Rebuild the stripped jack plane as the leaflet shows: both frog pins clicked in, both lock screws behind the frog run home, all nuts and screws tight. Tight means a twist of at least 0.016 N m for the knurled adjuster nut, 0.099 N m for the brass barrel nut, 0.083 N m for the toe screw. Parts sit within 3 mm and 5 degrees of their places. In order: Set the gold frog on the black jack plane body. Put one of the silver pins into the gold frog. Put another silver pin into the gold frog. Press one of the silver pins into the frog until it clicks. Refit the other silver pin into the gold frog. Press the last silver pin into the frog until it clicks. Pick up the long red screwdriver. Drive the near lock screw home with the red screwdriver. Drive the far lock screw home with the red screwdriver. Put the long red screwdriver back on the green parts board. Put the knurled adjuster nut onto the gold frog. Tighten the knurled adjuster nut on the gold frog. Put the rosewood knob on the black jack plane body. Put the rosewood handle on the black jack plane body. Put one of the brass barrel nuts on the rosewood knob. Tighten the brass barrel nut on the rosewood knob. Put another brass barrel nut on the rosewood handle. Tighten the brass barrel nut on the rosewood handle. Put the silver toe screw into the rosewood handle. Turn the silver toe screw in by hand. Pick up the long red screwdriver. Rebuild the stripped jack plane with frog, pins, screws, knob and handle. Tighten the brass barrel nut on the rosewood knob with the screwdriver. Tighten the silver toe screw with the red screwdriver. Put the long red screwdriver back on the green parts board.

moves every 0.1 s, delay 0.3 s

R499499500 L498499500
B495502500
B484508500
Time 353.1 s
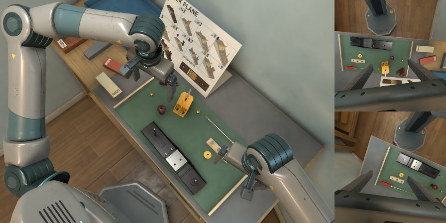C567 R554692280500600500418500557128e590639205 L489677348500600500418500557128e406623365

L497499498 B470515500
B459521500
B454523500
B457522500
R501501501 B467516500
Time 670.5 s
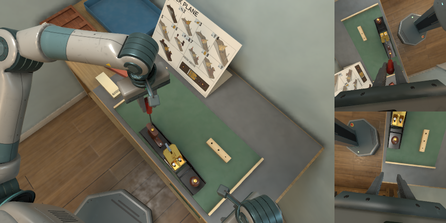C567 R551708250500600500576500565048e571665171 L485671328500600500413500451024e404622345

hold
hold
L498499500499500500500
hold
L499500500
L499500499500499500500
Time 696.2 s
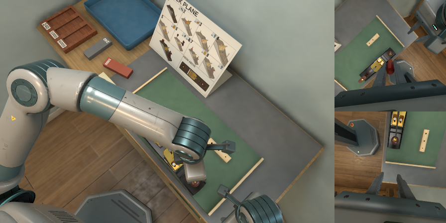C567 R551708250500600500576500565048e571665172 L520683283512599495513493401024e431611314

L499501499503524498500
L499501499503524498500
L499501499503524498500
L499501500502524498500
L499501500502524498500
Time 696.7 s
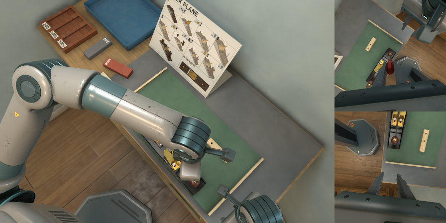C567 R551708250500600500576500565048e571665172 L520683283512599494486496401024e432614317

L499501500502524498500
L499501499503524498500
L499500499503524498500
L499501499503524498500
L499501499502524498500
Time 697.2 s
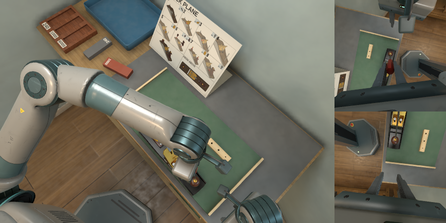C567 R551708250500600500576500565048e571665172 L520683283512599494453501412024e433618320

L498501499502524498500
L498501499502524498500
L499500499502524498500
L499501499502524498500
L499501499502524498500
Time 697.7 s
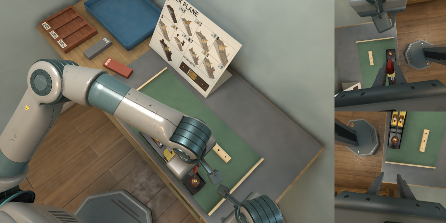C567 R551708250500600500576500565048e571665172 L520683283513599495426506433024e435621322

L499501499503524498500
L498501499503524498500
L499500499502524498500
L499501499502524498500
L499501500502524498500
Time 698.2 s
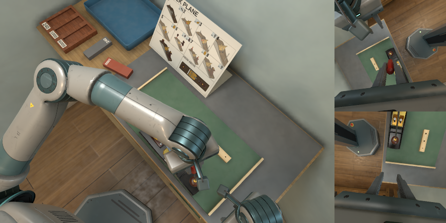C567 R551708250500600500576500565048e571665172 L520683283513599495408510462024e436625325

L498501499503524498500
L498501499503524498500
L499500499503524498500
L499501499503524499500
L499501499503525499500
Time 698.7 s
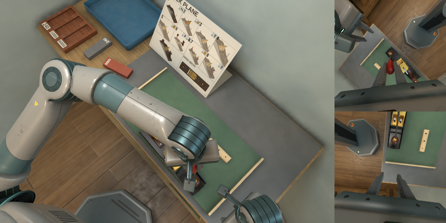C567 R551708250500600500576500565048e571665172 L520683283513599494401513496024e437628326

L499501499502524499500
L498501500502520499500
L498501500501515499500
L498501499501511499500
L498499500500498500500
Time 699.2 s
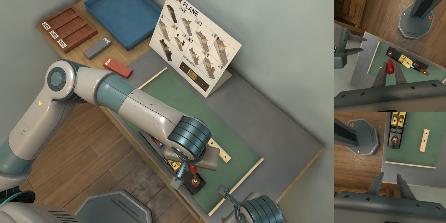C567 R551708250500600500576500565048e571665172 L521683283513599495405514530024e439631327

hold
hold
hold
hold
L498496500
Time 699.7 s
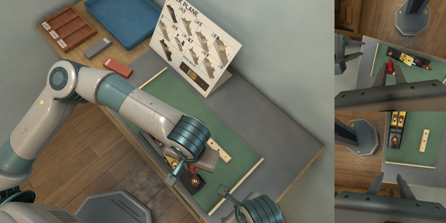C567 R551708250500600500576500565048e571665172 L520683283513599494409514538024e439632328

L498491500
L496474500500496501500
L493459502500492501500
L486454511500487502500
L478460522499484502500
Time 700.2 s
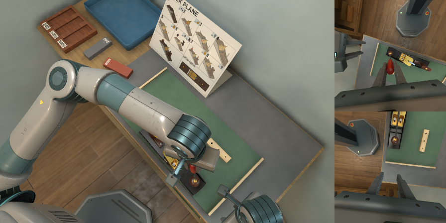C567 R551708250500600500576500565048e571665172 L520682283513599494408514536024e439632328

L470474534499481503500
L464486544499478503500
L461494548499476504500e465494525
L461497548499475504500e464495525
L461498548499475504500e464496523
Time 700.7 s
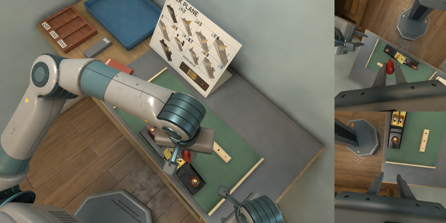C567 R551708250500600500576500565048e571665172 L513667291511599496402512517024e433624327

L462499547500475504500e465497522
L464503546500474504500e467499520
L467509541500474504500
L478521528500475504500
L489533515500476504500
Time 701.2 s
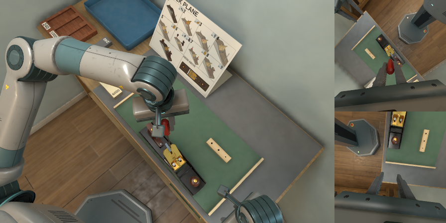C567 R551708250500600500576500565048e571665171 L498666311507600498402506481024e417622338

L497542505501478503500
L501544501501480503500
L500542501501483502500
L499537501500486501500e505511506
L498527501500491500500e503509505
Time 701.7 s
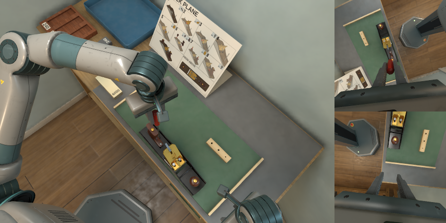C567 R551708250500600500576500565048e571665171 L492678320502600500415501448024e409624344

L498518500e502506503
L498509500
hold
hold
hold
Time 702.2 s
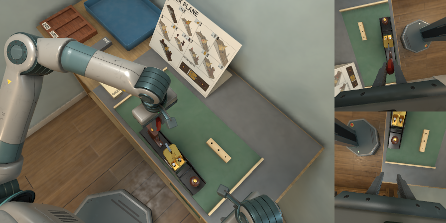C567 R551708250500600500576500565048e571665171 L492691321500600500424500435024e410628346

L498499500
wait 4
L498499499500486500500
L497499498500472500500
L496499497500461500500
L496499497500459500500
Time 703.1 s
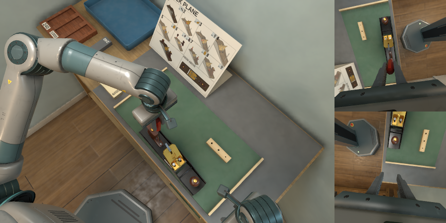C567 R551708250500600500576500565048e571665171 L492692321500600500424500435024e410628346

L496498498500470500500
L497499499
hold
hold
hold
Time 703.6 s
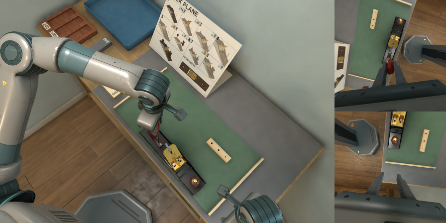C567 R551708250500600500576500565048e571665171 L491692320500600500463500407024e409624344

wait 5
L503499498e505499497
L506500497e508500496
L506501497e508501496
L503502498e506503499
Le503502500
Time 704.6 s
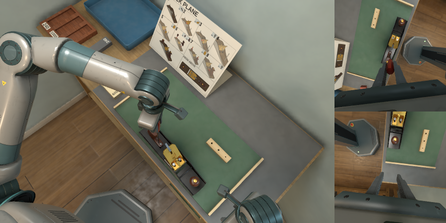C567 R551708250500600500576500565048e571665171 L491692320500600500465500406024e409623343

hold
hold
hold
hold
L499500500
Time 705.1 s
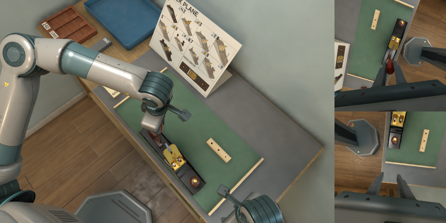C567 R551708250500600500576500565048e571665171 L493693319500600500465500406024e411623342

L499501500499499499500
hold
L498501499
L498500499
L498500499
hold
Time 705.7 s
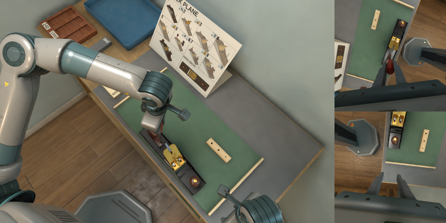C567 R551708250500600500576500565048e571665171 L493693319500600499465499406024e411624343

L499500500
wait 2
L498500500501500500500
L497500500501501500500
L496500501
L495499502
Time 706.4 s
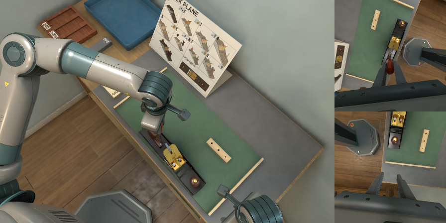C567 R551708250500600500576500565048e571665171 L493693319500600499466499406024e411624343

hold
L496500501
hold
L498499499501500501500
L499499499
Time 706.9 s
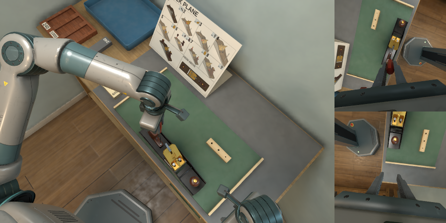C567 R551708250500600500576500565048e571665171 L492693320501600500465500406024e410624344

L500500499
L500500499
hold
hold
hold
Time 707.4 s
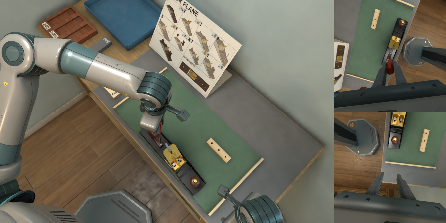C567 R551708250500600500576500565048e571665171 L493694319500600500465500406024e410624343

L498499500500501500500
L498500500500508500500
L498500499500515500500
L499501499500521500500
L499501500499523500500
L499501500499524500500
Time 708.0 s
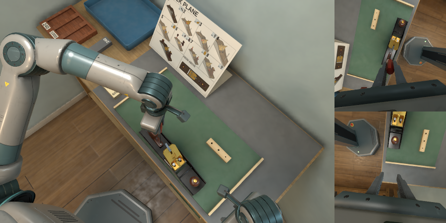C567 R551708250500600500576500565048e571665171 L493694319500600500463500407024e411624343

L498501500499524500500
L498501500500524500500
L498501500500525500500
L499501500500525500500
L499501499500524500500
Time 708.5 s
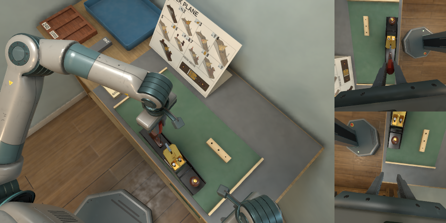C567 R551708250500600500576500565048e571665171 L493694319500600500436500423024e412628345

L499501499500520500500
L498501499500515500500
L498499500500498500500
hold
hold
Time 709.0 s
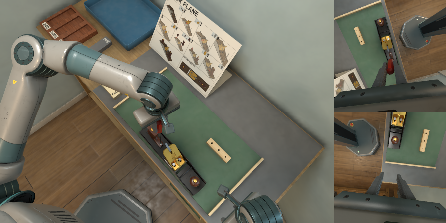C567 R551708250500600500576500565048e571665171 L493694319500600500414500448024e413631348

hold
hold
L499496499
L499491499
L499475499
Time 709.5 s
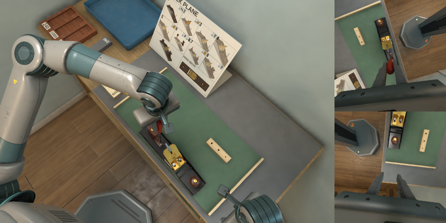C567 R551708250500600500576500565048e571665171 L493694320500600500415500447024e412632348

R497499501 L498462501499500500500
R490498510501500500500 L496462510495500499500
R480496521502500501500 L494472520489501497500
R467494538503500501500 L491483533482500495500
R456493552503500502500e503478554 L488488541477500494500
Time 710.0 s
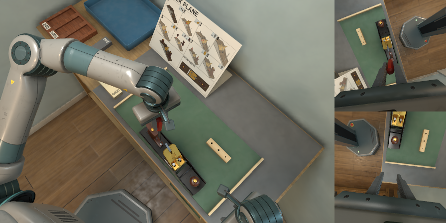C567 R551708250500600500576500565048e571665171 L493686320500600500415500447024e412629346

R449492560504500502500 L484492547473500491500
R446491562504500503500 L479496548471500489500e464544534
R446491562505500503500 L474504547470499486500e455551535
R445491562505500503500 L471511545469497483500
R445491562505500503500 L467521541470496481500
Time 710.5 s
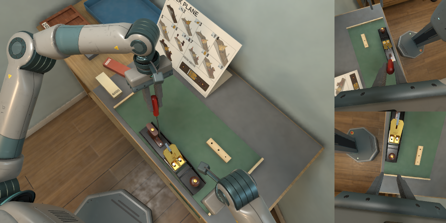C567 R536706268498600504576499565048e572658188 L489679334508595471415492448024e404637355

R445491563505500504500e483483568 L465529537470494479500
R445491563505500504500e479484567 L464536529473493478500
R446491562505500504500e475486566 L464540521475491478500
R446491561505500504500e472489565 L466541512478490479500
R447491561505500504500 L469540505481490480500
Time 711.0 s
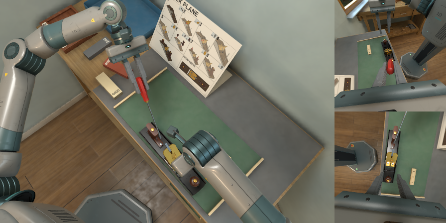C567 R514703294494599509576499564048e568649217 L477687352532569435415491448024e381662369

R447491562505500504500 L474536500484490483500
R447491562505500504500 L479530497488492486500
R447491562505500504500 L487519497492494492500
R448492561505500504503e457497555 L494509497496497496500
R449495561505500504500
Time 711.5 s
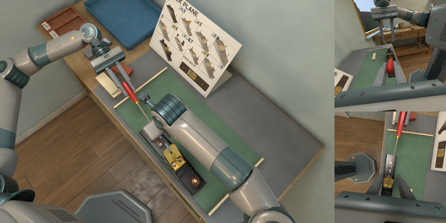C567 R492700321488598515577500564048e556644244 L464703357558536426421499438024e352690370

R451500558505500504500
R461511546
R473522532503500501503
R485528518
R492529510 L500498498
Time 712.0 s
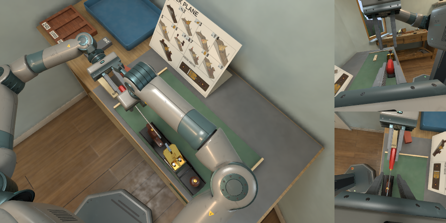C567 R470698346483597519576501564051e538643267 L462707356562529427424500435024e344697368

R496523505
R498516503
R499508501
R500503499500500500460
R500500498500500500460
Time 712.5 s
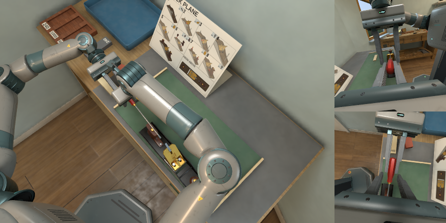C567 R464709353483596521576500564051e532649275 L462707356562529427424500435024e344697368

R500499498500500500460
R500499499500500500490
R500499499500500500490
R500499499500500500490
hold
L501499498
hold
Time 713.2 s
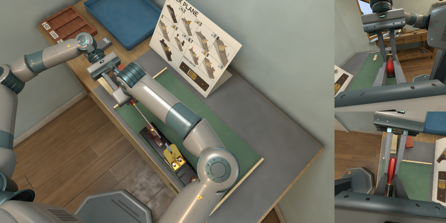C567 R464710354483596521576500564023e532650276 L462707356562529427424500435024e344697368

hold
hold
hold
R500499498 L500499498500500500524
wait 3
L497497502
L492495509
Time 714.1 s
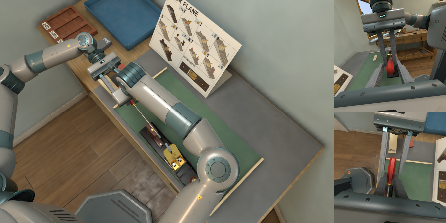C567 R464710354483596521576500564023e532650276 L462707356562529427424500435048e344697368

L483491519
L473487528e495491500
L464483533
L458480531
R506499496500504501500 L454478526
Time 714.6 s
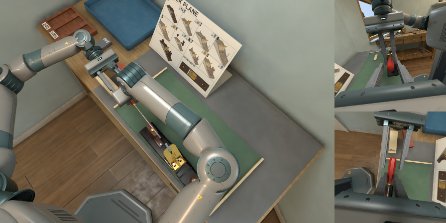C567 R464710354483596521576500564023e532650276 L458706360562529427424500435048e343697368

R516500493498511502500 L451477521
R532501488496522504500 L451477516
R548502483493534505500 L455479513
R560502479492542506500e528494470 L463482510e488490495
R565503477491546506500 L473487507
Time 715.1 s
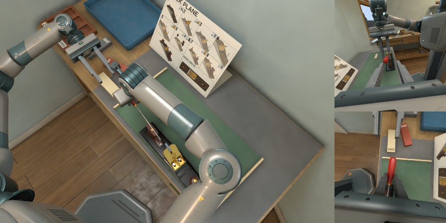C567 R466711353483596521581501559023e533650275 L440698373562528427424500435048e336693366

R566503477491547505500 L484492503
R566504477490548505500
R566504477491548505500 L497498499
R566504477492548505500
R566504476492548504500
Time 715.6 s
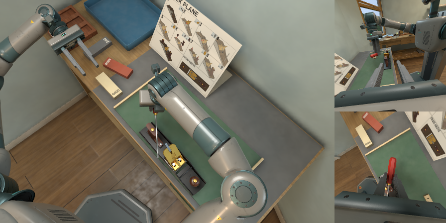C567 R491712345487597519599513501023e545648262 L427692377562529427424500435048e329689363

R566503476492548504500e517496471
R566503477493549504500
R566503477493549503500
R566506476493549503500
R566508476493549502500
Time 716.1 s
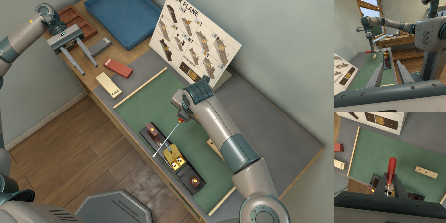C567 R518714336491599514575516436023e555647248 L427692377562529427424500435048e329689363

R564514477494550502500
R562520478494550502500
R559528479494550501500e508509489
R556534479494550501500e507511493
R553539480495550500500
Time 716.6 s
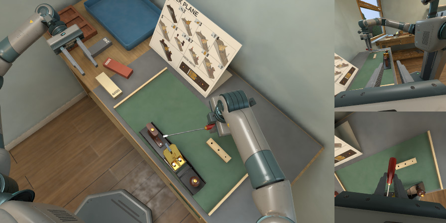C567 R546718327495599509513510401023e561647237 L427692377562529427424500435048e329689363

R552541481495549500500
R546545483496544499500
R537552486497535499500
R524549490498523499500
R512538494499512499500
